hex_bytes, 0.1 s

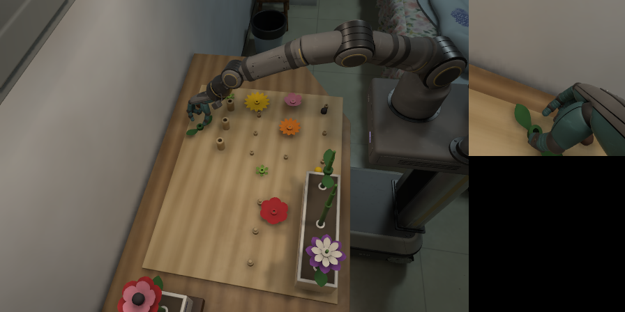R -177 825 659, -15 94 -30, -89 0 45, 19, tips 12 17 104, 13 61 105, 6 36 62. Base. Camera 878, -6 85 53, 100 7 0

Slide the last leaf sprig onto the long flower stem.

7E8800845800800800C54800800800800800800800800800800800800
